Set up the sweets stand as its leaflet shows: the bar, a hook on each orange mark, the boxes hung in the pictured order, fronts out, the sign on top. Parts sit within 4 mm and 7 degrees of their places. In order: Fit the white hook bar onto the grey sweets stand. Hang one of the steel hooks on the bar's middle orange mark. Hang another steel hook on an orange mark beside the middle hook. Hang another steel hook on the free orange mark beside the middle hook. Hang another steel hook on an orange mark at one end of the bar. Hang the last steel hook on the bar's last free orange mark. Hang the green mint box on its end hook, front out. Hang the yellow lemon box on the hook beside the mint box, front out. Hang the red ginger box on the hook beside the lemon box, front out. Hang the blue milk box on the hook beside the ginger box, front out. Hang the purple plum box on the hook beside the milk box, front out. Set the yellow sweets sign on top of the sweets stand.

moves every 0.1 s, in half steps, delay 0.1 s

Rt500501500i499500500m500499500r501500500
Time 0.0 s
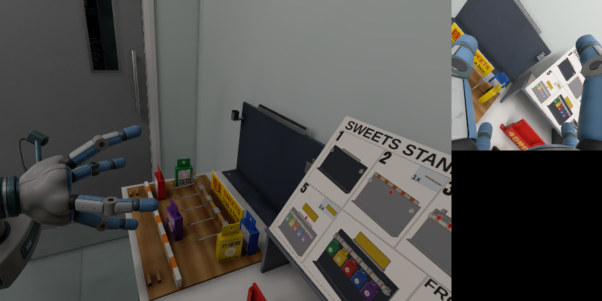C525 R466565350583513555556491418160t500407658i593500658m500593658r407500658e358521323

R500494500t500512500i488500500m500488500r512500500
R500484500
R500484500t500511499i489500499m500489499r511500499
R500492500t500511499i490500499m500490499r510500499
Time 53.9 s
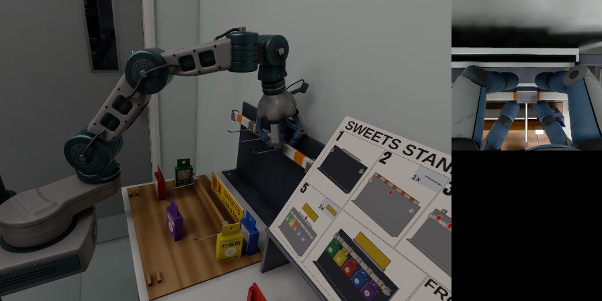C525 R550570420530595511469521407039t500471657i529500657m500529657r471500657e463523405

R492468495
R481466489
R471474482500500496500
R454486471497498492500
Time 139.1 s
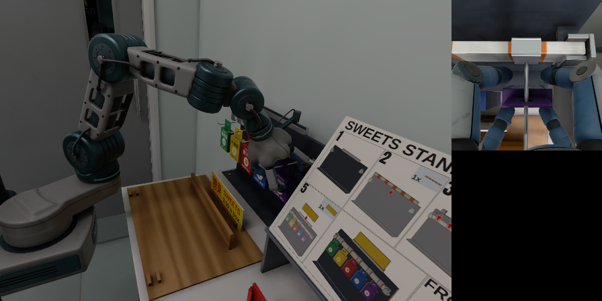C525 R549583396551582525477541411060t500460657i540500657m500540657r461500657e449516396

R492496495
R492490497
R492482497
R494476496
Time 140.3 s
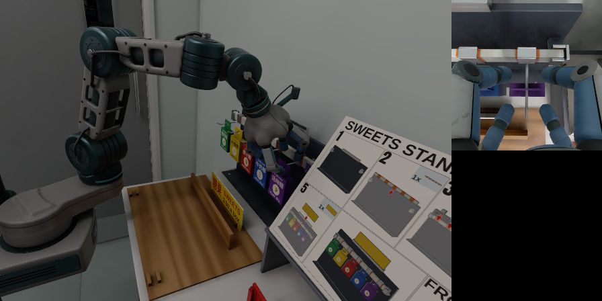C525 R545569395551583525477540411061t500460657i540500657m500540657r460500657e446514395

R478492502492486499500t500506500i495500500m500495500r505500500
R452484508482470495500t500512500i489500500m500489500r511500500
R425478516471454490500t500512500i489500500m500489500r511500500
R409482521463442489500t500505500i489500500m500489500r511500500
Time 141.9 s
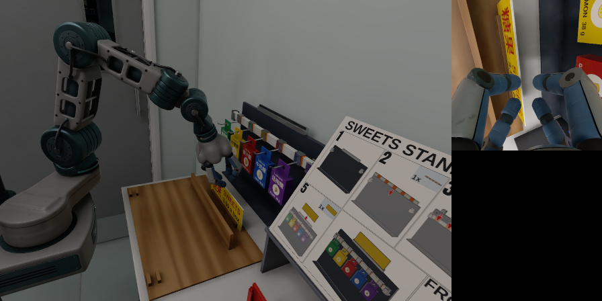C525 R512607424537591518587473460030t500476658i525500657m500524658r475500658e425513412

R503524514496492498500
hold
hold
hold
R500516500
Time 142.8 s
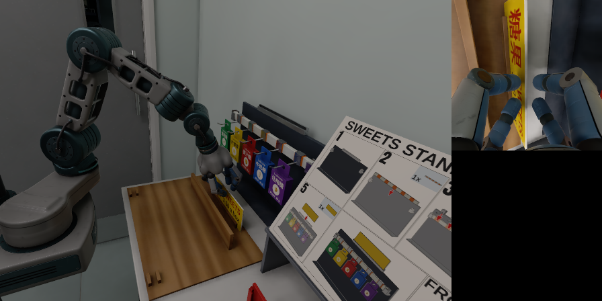C525 R513616426537591517588472463030t500476658i525500657m500524658r475500658e430516413

R500530500
R500518500
R500506500
hold
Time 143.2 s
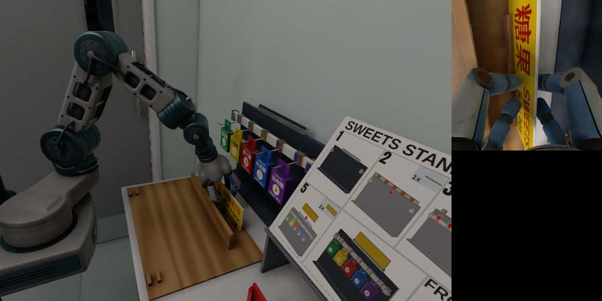C525 R513621426537591517588471463030t500476658i525500657m500524658r475500658e433517413

Rt500507500i494500500m500494500r507500500
Rt500513500i488500500m500488500r513500500
Ri488500500m500488500
Rt500504498i494500498m500494498r506500497
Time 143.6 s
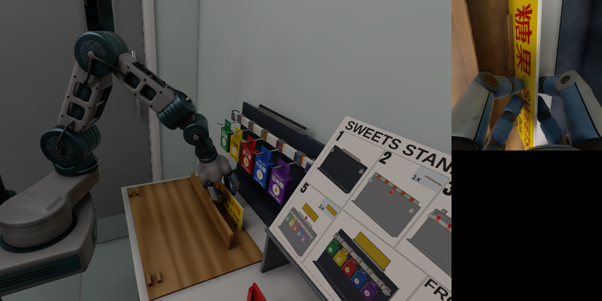C525 R513621426537591517588471463012t500485659i516500658m500516658r484500658e433517413

Rt500505496i492500495m500491495r508500495
hold
Ri494500496m500493496r507500496
hold
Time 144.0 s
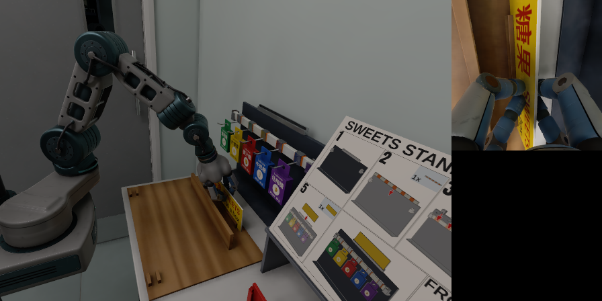C525 R513621426537592517588472463010t500485657i515500656m500515657r485500657e433517413

hold
R502486500
R502472500
R500464500
R498464500
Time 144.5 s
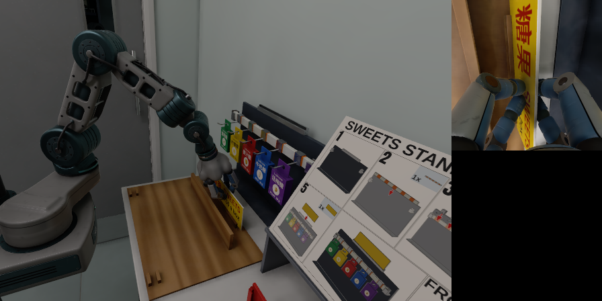C525 R513618426537591517588472463010t500485657i515500656m500515657r486500656e430515413

R494458498i495499498r505499498
R490448495i496499498r505499498
R481430489502500498500i496499498r505499497
R475414486i495499498r505499497
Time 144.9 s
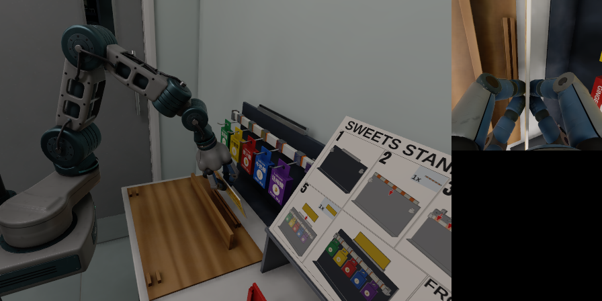C525 R511607425537591517588471463008t500487656i514500656m500514656r486500656e422512412

R471404486502500498500i496499498r505499497
R471400486
R477398488500500498500
R485396493
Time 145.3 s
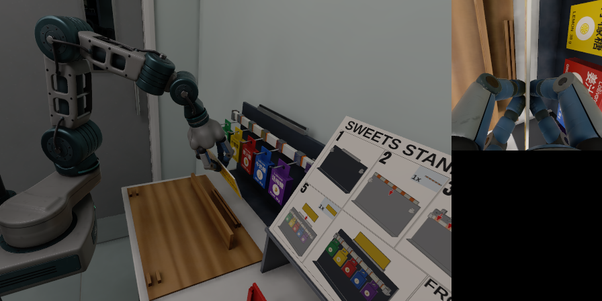C525 R505587422539590518587469462008t500487656i514500656m500514656r486500656e409510413

R504396502502500500500i496499498r505499498
R525398510502500500500i496499498r505499498
R546408519i496499498r505499498
R558418528i496499498r505499498
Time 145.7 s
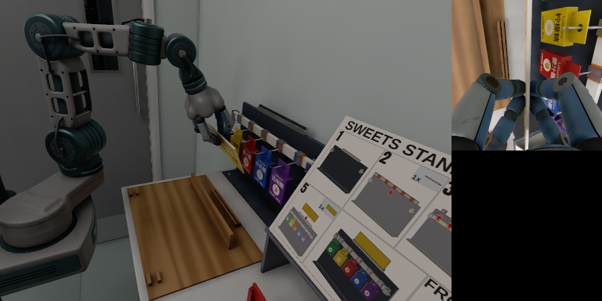C525 R507565423541590518587468462008t500487656i514500656m500514656r486500656e412510412

R571428533i496499498r505499498
R579436534i496499498r505499497
R572452531i496498498r505498497
R562466527i496498498r505498497e605514480
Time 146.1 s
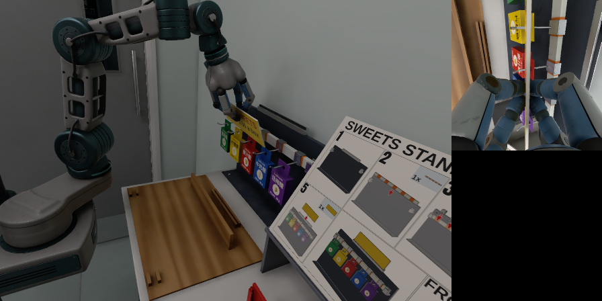C525 R522550430540590518587469462008t500487656i514500656m500514656r486500656e432511408

R556470526i496498498r505498498
R552476522t500504498i496498498r505498498
R548480521502498502500i496498498r505498498
R546480519i496498498r505498498
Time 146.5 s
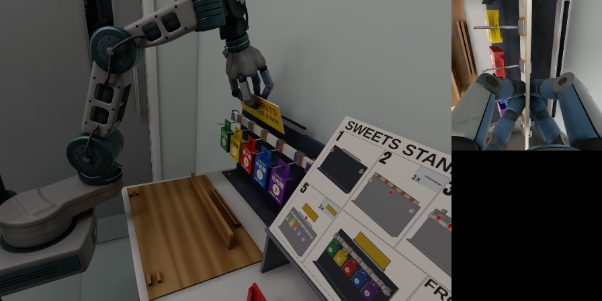C525 R533544435540590518587469462008t500487656i514500656m500514656r486500656e452514402

R545482517i496498498r505498497
R541484517502500500500i496498498r505498497
R536484519i496498498r505498497
R521488514i496498498r505498498
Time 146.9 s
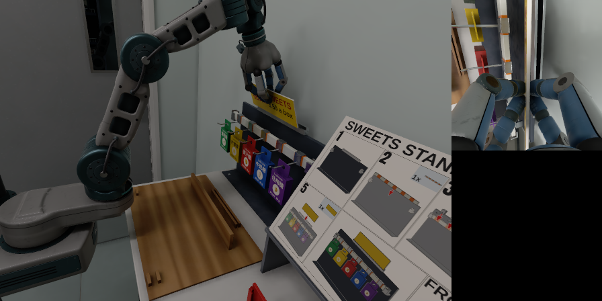C525 R542540439539590518587470462008t500487656i514500656m500514656r486500656e466517396

Ri496498498r505498498
Ri496498498r505498498
Ri496498498r505498498
R502502500i496498498r505498497
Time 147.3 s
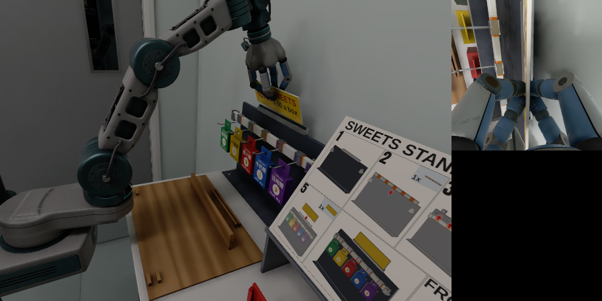C525 R543539440539590518587470462008t500487656i514500656m500514656r486500656e467518396

R504506502i496498498r505498497
R506510504500498500500i496498498r505498497
R506512506498498500500i496498498r505498498
R506514504i496498498r505498498
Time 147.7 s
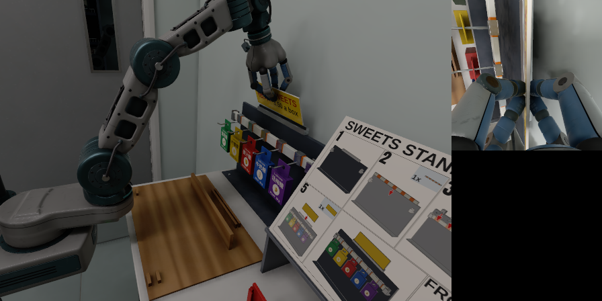C525 R544540440539590519588470463008t500487656i514500656m500514656r486500656e468518397

R506512506498498498500i496498498r505498498
R506512504i496498498r505498497
Ri496498498r505498497
R502502502i496498498r505498497
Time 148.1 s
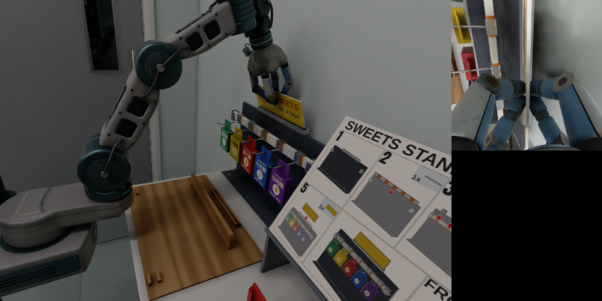C525 R546543441540590518588468464008t500487656i514500656m500514656r486500656e468519399

R504500502i496498498r505498498
R508500503i496498498r505498498
R512498505i496497498r505497498
R517496507i496497498r505497497
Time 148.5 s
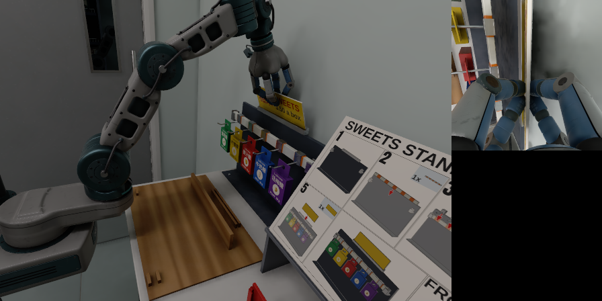C525 R547543442540590518588469464008t500487656i514500656m500514656r486500656e470520400

R519496509i496497498r505497497
R519496509t500504498i496497498r505497498
R515498509i495497498r505497498
R510500505t500503499i495497498r505497499
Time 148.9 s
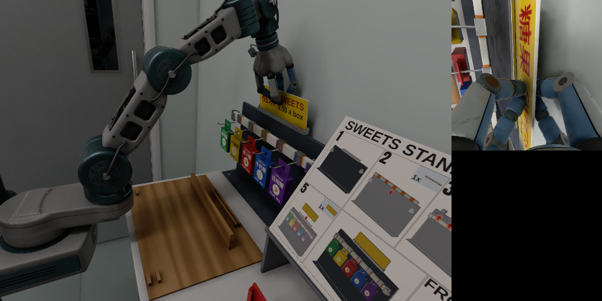C525 R550543443539590518588469464008t500487656i515500656m500514657r486500656e474523401

R508506503i494497497r505497498
R506512504i494497497m500493496r504497498
R508516503t500503498i494497497r504497498
R506516504i494497497r504497498
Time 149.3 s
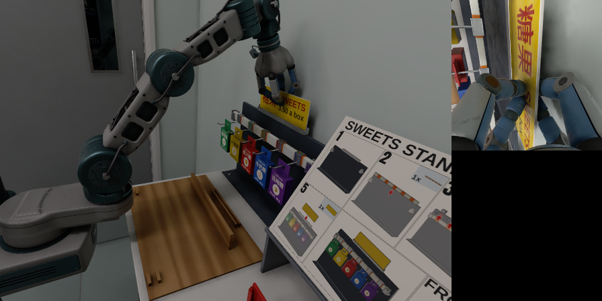C525 R551544444539590517588469464009t500487656i515500657m500515657r486500656e474523402

R504512502i494497497r504497498
Ri494497497r504497499
Rt500503499i494497497r504497499
Ri494497497r504497499
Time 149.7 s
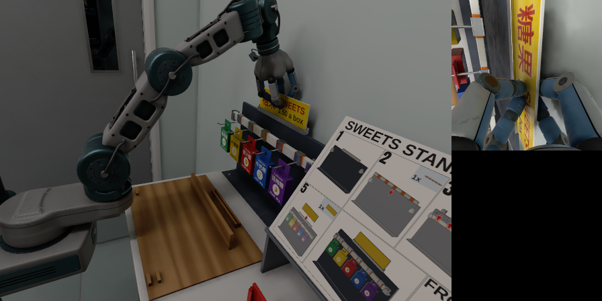C525 R551546443539590517588469464009t500487656i515500656m500515657r486500656e473523402

R502502500500500500500i494497497r504497498
Ri494497497r504497498
Ri494497497r504497499
Ri494497497r504497499
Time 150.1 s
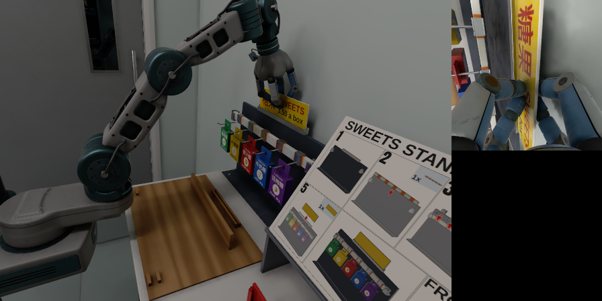C525 R551546443539590517588469464009t500487656i515500656m500515657r486500656e473522402

R502500500i494497497r504497499
Ri494497497r504497499
Rt500504498i494497497r504497498
Ri494497497r504497498
R500500500500500500500i494497497r504497498
Rt500502499i493497497r504498498
Rt500503499i494497497r504498499
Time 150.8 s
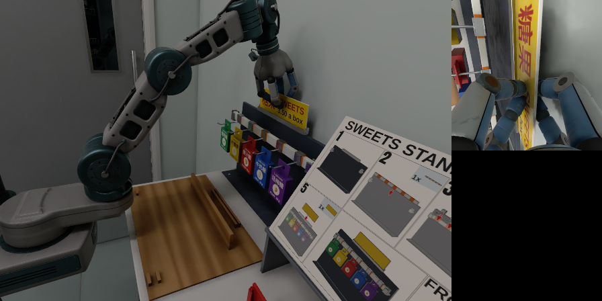C525 R550546443539590517588469464010t500486656i515500656m500515657r486500656e473522402

Ri494497497m500493496r504498499
Ri494497497r504498499
Rt500502499i497498498m500496498r502499499
Rt500500499i499500500m500499500r500500499
Rt500498500i502500500m500502500r498500500
Rt500496500i504500500m500504500r496500500
R502500500t500492501i507500500m500507500r492500501
Rt500491501i508500500m500508500r490500501
Rt500494501i505500501m500505501r493500501
Rr497500501
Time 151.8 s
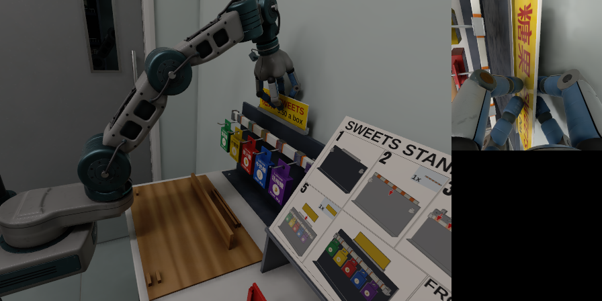C525 R551546443539590517588469464026t500477657i523500657m500522657r478500657e473522402

R502498500
R504494502
R504488502502500498500
R502478502502500496500
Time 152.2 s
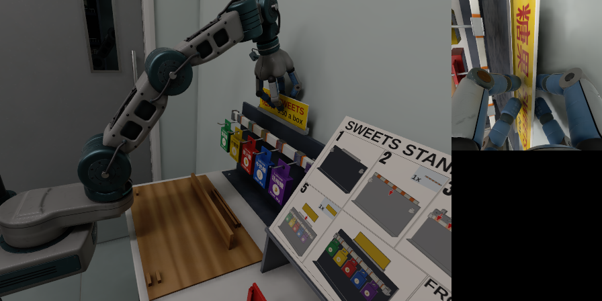C525 R551545444539590517588469464028t500476657i524500657m500524658r476500658e474523401

R500468500503500492500
R502468500505500488500
R502474500507500487500
R502486502505500492500
